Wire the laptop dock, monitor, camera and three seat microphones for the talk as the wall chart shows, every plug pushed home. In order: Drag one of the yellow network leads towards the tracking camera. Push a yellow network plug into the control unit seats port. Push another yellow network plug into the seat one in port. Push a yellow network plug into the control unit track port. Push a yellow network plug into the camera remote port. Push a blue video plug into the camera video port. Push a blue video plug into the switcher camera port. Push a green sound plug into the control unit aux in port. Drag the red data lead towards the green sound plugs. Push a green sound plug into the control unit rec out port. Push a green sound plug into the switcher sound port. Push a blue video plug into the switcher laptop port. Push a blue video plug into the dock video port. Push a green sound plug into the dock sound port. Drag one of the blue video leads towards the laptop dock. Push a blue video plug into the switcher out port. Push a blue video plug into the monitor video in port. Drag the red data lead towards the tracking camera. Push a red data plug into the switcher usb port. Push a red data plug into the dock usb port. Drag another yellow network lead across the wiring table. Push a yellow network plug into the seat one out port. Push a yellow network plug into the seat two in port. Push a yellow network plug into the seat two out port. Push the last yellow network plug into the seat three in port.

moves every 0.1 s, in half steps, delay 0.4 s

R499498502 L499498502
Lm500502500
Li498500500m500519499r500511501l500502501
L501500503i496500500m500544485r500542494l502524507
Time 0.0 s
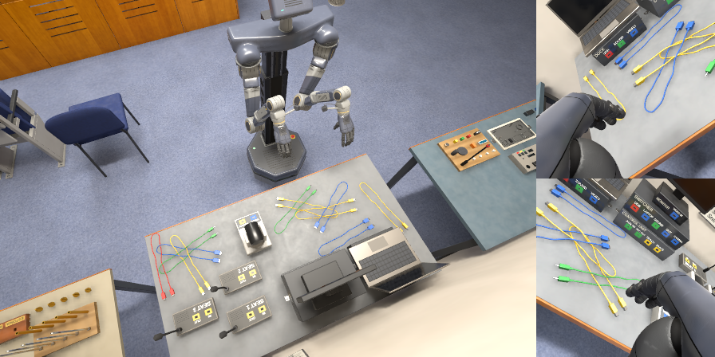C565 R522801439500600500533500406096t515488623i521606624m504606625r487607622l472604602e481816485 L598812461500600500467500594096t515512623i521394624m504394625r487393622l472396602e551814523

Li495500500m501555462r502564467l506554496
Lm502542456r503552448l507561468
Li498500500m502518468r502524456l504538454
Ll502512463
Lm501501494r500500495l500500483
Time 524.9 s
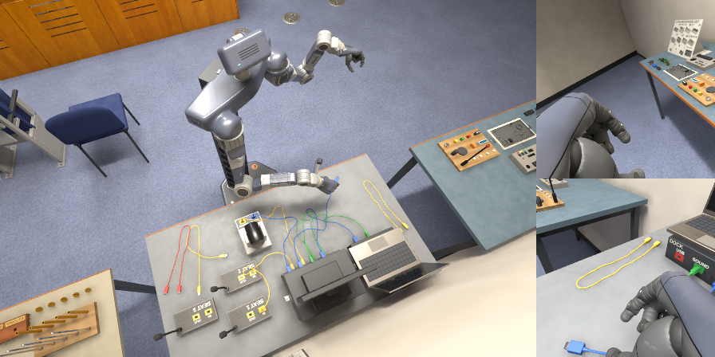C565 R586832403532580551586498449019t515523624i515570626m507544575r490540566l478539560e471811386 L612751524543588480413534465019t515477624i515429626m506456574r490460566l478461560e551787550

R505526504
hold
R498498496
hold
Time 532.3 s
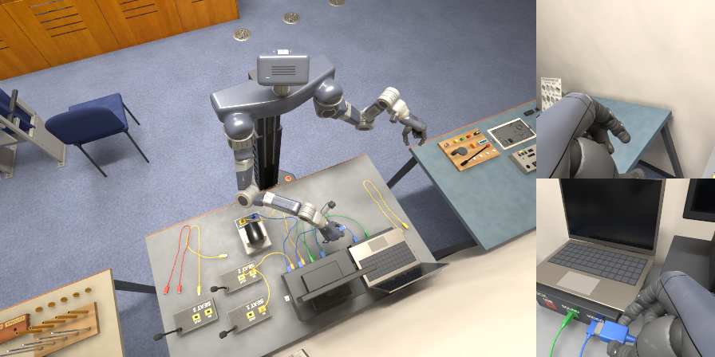C565 R585819332555579528545500411008t517530624i516561626m507545562r490543556l478542551e474803370 L659751409522588458409534525019t515477624i515429626m506456574r490460566l478461560e625787467

hold
hold
hold
hold
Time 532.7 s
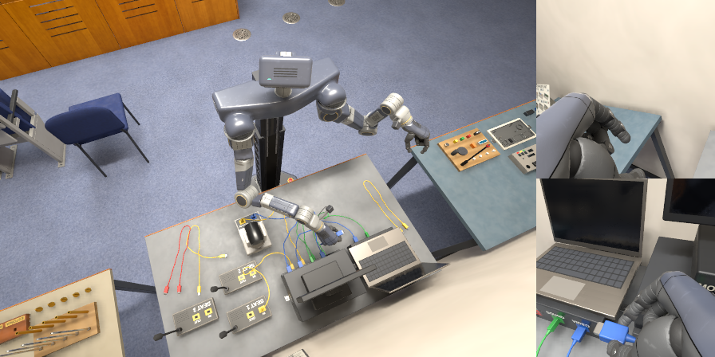C565 R583819328556579525542499409008t517530624i516561626m507545562r490543556l478542551e473804370 L659751402520588458410534528019t515477624i515429626m506456574r490460566l478461560e628787461

hold
hold
hold
R492492498500510500500
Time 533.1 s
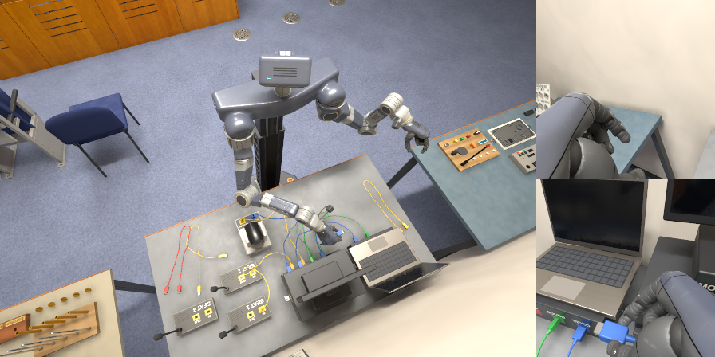C565 R583819328556579526542500409008t517530624i516561626m507545562r490543556l478542551e474803370 L659751402520588458410534528019t515477624i515429626m506456574r490460566l478461560e628787461

R486486496500520500500
R482484495500524500500
R478486493500528500500
R470490489500536500500
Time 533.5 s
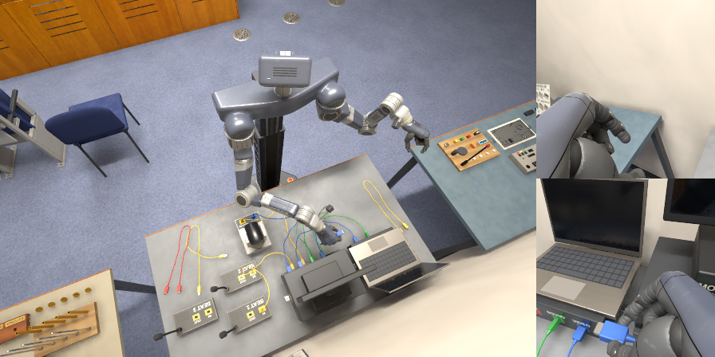C565 R583819328556579525541499409008t517530624i516561626m507545562r490543556l478542551e474804371 L659751402520588457410534528019t515477624i515429626m506456574r490460566l478461560e628787461

R464492485500542500500
R459492481500546500500t500511497i501489496
R453492480500550500500t501513496i502487495
R449494476500554500500t501515496i502485495
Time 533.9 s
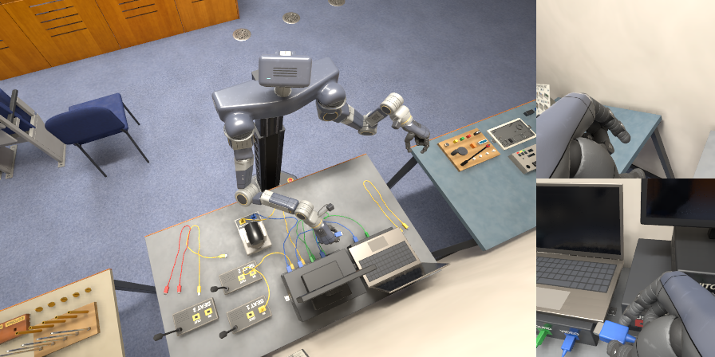C565 R580816326560579515525500403008t517530624i516561626m507545562r490543556l478542551e474806373 L659751402520588458410534528019t515477624i515429626m506456574r490460566l478461560e628787461

R447496476500556500500t501518494i503483494e512500504
R447498476500556500500t501520493i503481493e514496496
R447498474500556500500t502521493i504479492
R447500472500556500500
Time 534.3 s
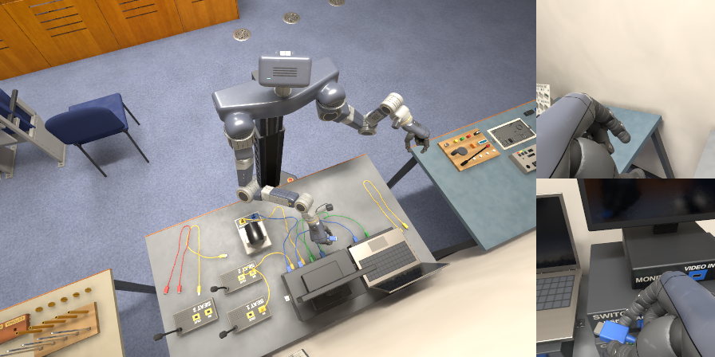C565 R571815321562579495491500400008t517530624i515561625m507545562r490543556l478542551e476809379 L659751402520588458410534528019t515477624i515429626m506456574r490460566l478461560e628787461

R449502472500554500500i504478492
R451504470500554500500t501518494i502482493
R453506468500554500500t501516495i501484494
R459510463500552500500t501509498i500490497
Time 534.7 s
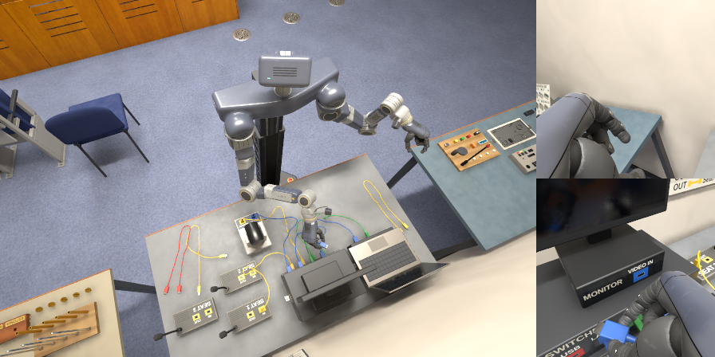C565 R560814314554578470451500413007t517531624i516561625m507545562r490543556l478542551e479808379 L659751402520588458410534528019t515477624i515429626m506456574r490460566l478461560e628787461

R467514463502548500500
R481518465502534502500
R493518470500518502500t501510497i501490497
R497510482
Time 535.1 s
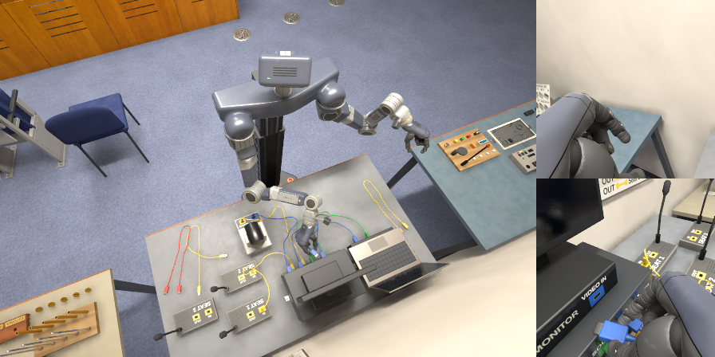C565 R549816307538578451420500439007t517531624i517561625m507545562r490543556l478542551e484806376 L659751402520588458410534528019t515477624i515429626m506456574r490460566l478461560e628787461

R496502494
hold
hold
Li500499500
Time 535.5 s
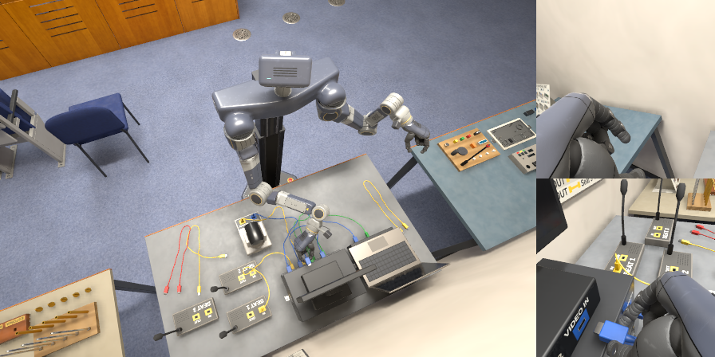C565 R544819299523579443407500462008t517530624i516561626m507545562r490543556l478542551e491801372 L659751402520588458410534528019t515477624i515429626m506456574r490460566l478461560e628787461

Lt515495501i500489500m500501504r500500502
Lt540475492i501465496m498491530r499501515l501501506
Lt551455477i504445485m496449551r496475547l497493529
Lt537440461i508446477m498404532r493424547l486458544
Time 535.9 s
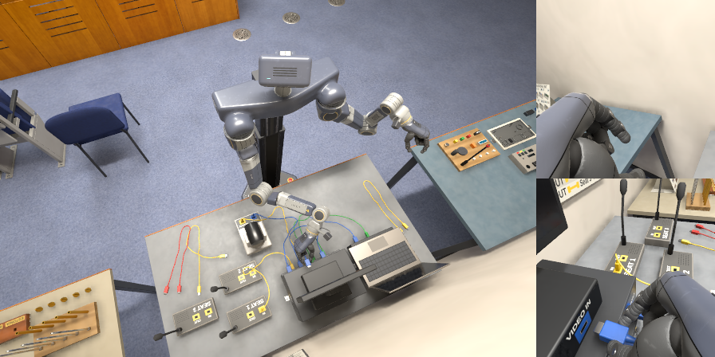C565 R544820298523579443407500463008t517530624i515561626m507545562r490543556l478542551e491801372 L659751402520588457410534528019t515477624i515429626m506456574r490460566l478461560e628787461

Lt502439454i509462475m500404500r493402519l479424524
Lt489460470i508481484r495419484l484425496
Li505492492l495459485
Lt493495497i502497497m500491492l501489491
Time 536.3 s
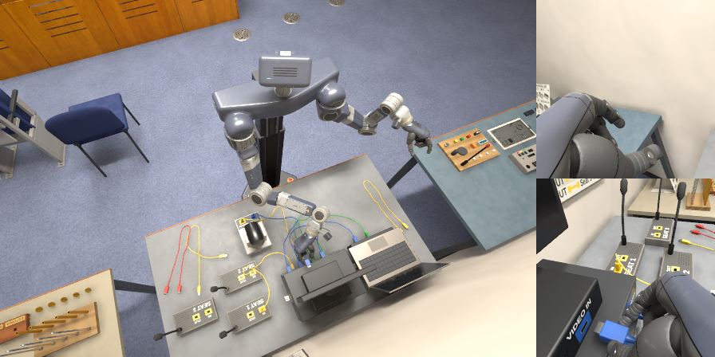C565 R544820298523579443407500462008t517530624i515561626m507545562r490543556l478542551e491801372 L659751402520588458410534528019t553456618i516396622m504447607r490460586l480461569e628787461

L494498498500502500500r500496496l501495495
L481492483502508500500m500497496
Rt499510498 L467486463502514498500m500498498l500496496
L446488438504520498500m500498497e519476467
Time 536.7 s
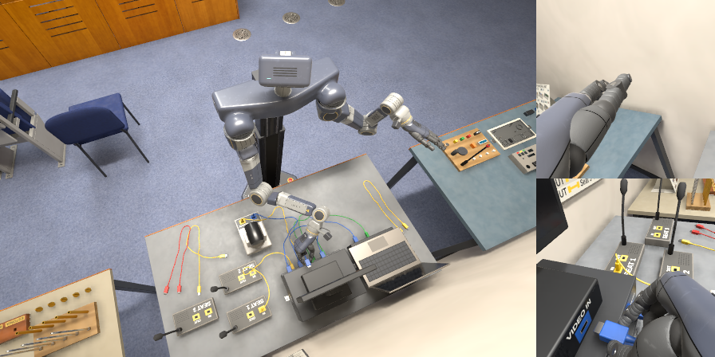C565 R544820298523579443407500462008t517530624i515561626m507545562r490543556l478542551e491801372 L659751402520588457410534528028t559398574i526358598m504352607r482359601l460382591e628787461

L431492418506524498500m500498498e523466473
L423496410508524496500m500498498e523464463
L421500409506524496500e514470444
L419502407506524498500m500498498e510476432
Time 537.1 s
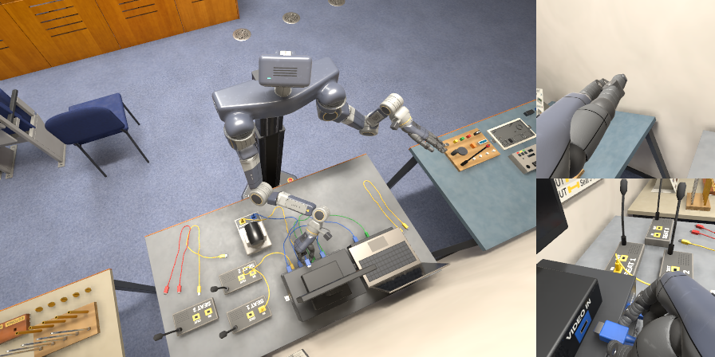C565 R544820298523579443407500462008t517530624i515561626m507545562r490543556l478542551e491801372 L656750398518589457412534534029t556396574i527357597m504348604r482355597l460377586e629785459

R498498502 L421504407504522498500e502476428
L421504407504520496500e498476426
L421504407504520496500
L421504407504520496500m500501501
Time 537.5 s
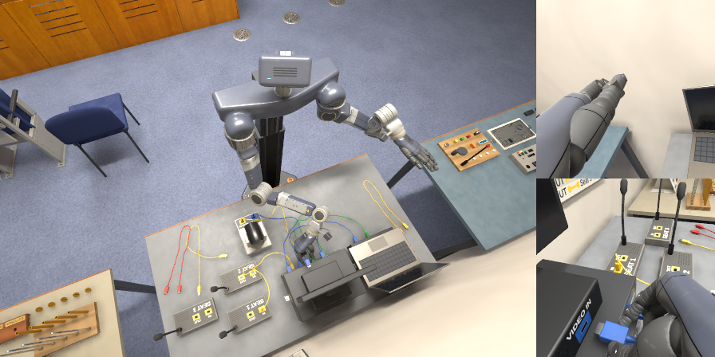C565 R544820298523579443407500462008t516530625i515561626m507545562r490543556l478542551e491801372 L640749379513590459421534551030t556396574i527357597m504346602r482355597l460377585e634778450

L421504407504520496500
L421506407504520494500m500501501e478476429
L421508407504520494500m500501501e474476433
L421508407504520496500e468478433
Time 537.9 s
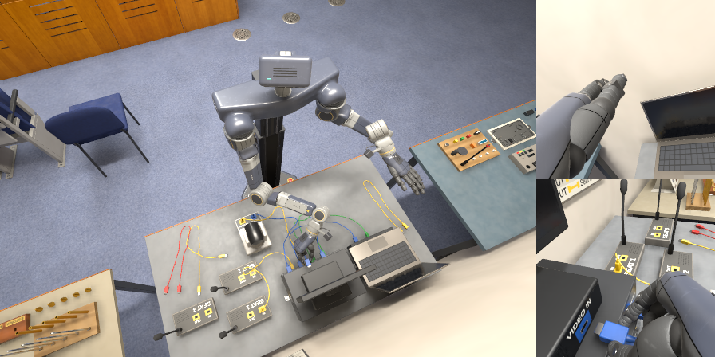C565 R544820298523579443407500462008t516530625i515561626m507545562r490543556l478542551e491801372 L624751358509592461431533564030t556396574i527357597m504345600r482355597l460377585e633772433

L421508407502520496500e462478433
L421508409502520494500
L421510409502520494500e446488436
L423510406502520494500
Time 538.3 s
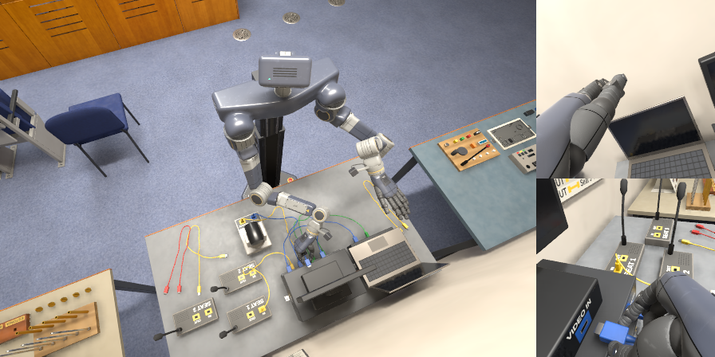C565 R544820298523579443407500462008t516530625i515561626m507545562r490543556l478542551e491801372 L605753335506593464444533576029t556396574i527357597m504346602r482355597l460377585e626765413

L423512406502522494500
L423514408502522494500
L425518408502522494500
L429524412502524492500
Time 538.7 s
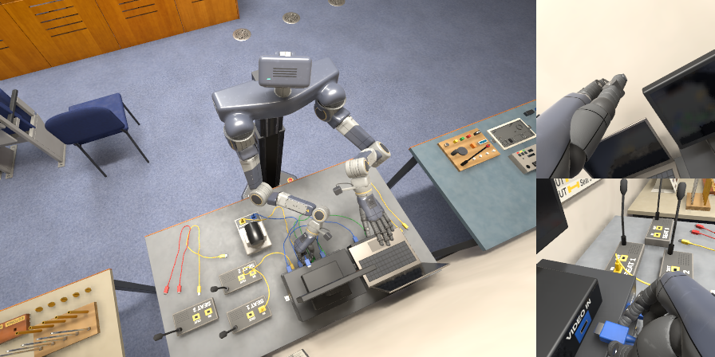C565 R544820298523579443407500462008t516530625i515561626m507545562r490543556l478542551e491801372 L590755317505594466456533583029t556396574i527357597m504347602r482355597l460377585e618762403

Rt501510497 L435528420502526492500e443480466
L454532443500520494500e459492479
L475534469498510496500e476506491
L492538490498504498500e492518500
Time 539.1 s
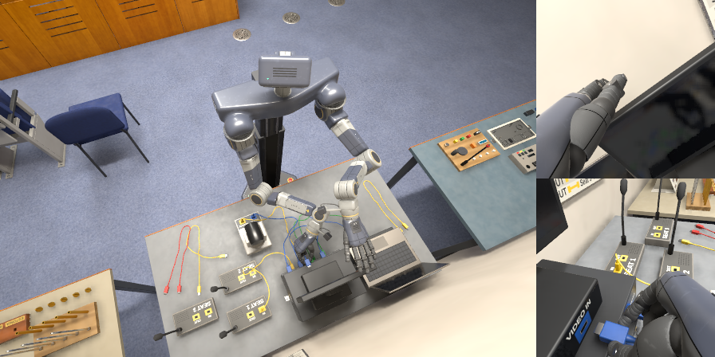C565 R544820298523579443407500462008t516530625i515561626m507545562r490543556l478542551e491801372 L573758296504595468471532590029t556396574i527357597m504347602r482355597l460377585e605758391

L500534500e500520504
L502528504
L500522502
L500516502
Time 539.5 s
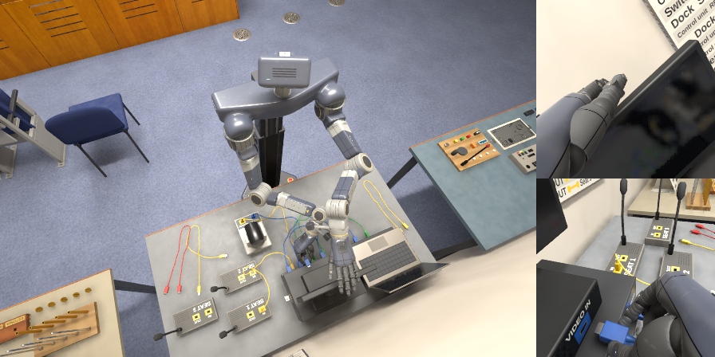C565 R544820297523579443407500462008t516530624i515561626m507545562r490543556l478542551e491801372 L562765283505595469486531594029t556396574i527357597m504347602r482355597l460377585e595755386

L500514502
L500512504
L500512504
Li500503503l500501501
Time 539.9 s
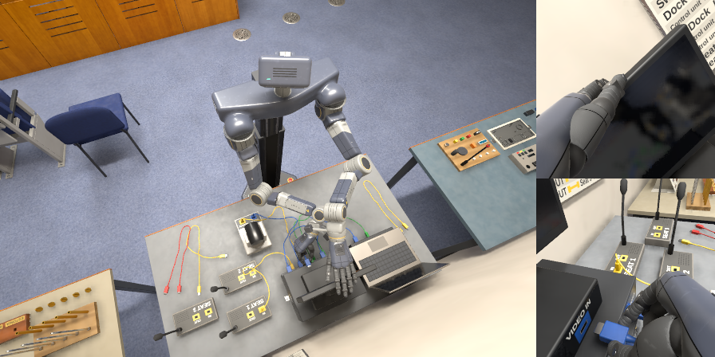C565 R544820298523579443407500462008t516530624i515561626m507545562r490543556l478542551e491801372 L562772282505595468487532594029t556396574i527357597m504347602r482355597l460377585e596759386

hold
Ll500502502
hold
L500508504504500502500i501503504l500502502
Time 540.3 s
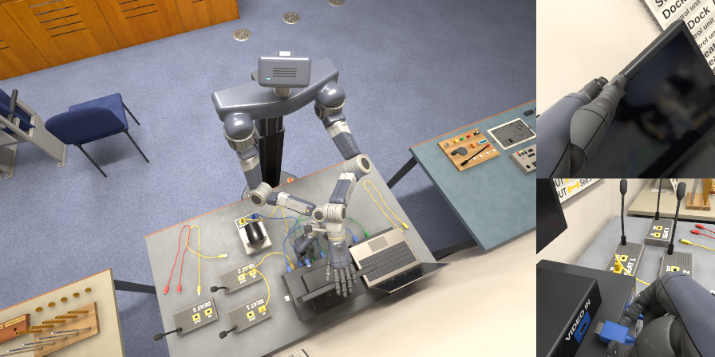C565 R544820298523579443407500462008t516530624i515561626m507545562r490543556l478542551e491801372 L562773282505594467487533593031t556396574i527354594m504347602r482355597l460376584e596761387

R502498496504500502500 Ll500502503
R506498490508500504500 Li501503505
R508498486508498506500
R508500488506498506500 Li500506507m501501500l500503503
R506500492 Li500507508l500503503
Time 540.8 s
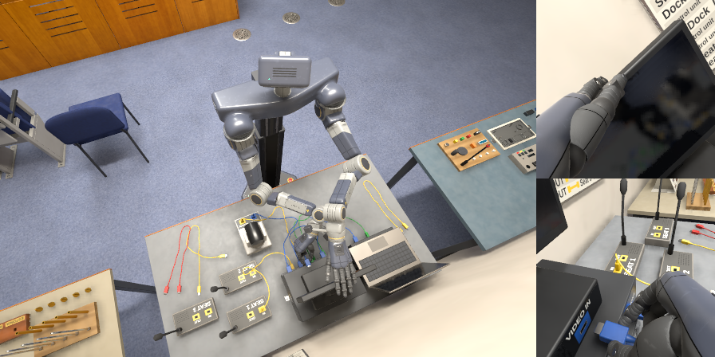C565 R544820297523579444407500462008t516530624i515561626m507545562r490543556l478542551e492801372 L562773282504594467487533593030t556396574i527355594m504346602r482355597l460376584e596761387

R502500494 Li500507508m500500499
R502498492 Lm500499500
R502498494 Li500506507
Re500490490
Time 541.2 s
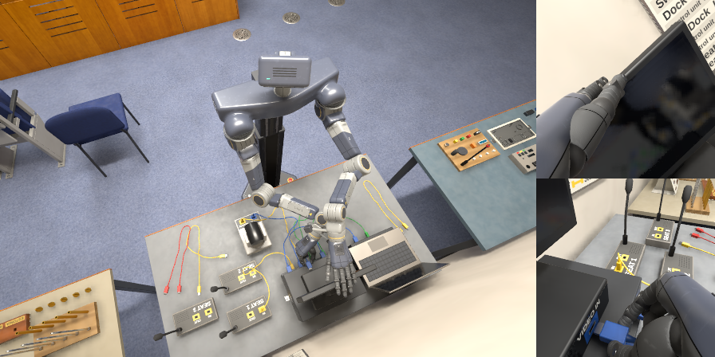C565 R545820295520583448408499462008t516530624i515561626m507545562r490543556l478542551e494798369 L562773282504594466487534593030t556396574i527354594m505347602r482355597l460377585e596761387

R500498498t502512496i502488496
Rt502515495i502486495
Rt503517495i503484494 Li500507507
R500500500500500500500t503519494i503482493 Li500507508
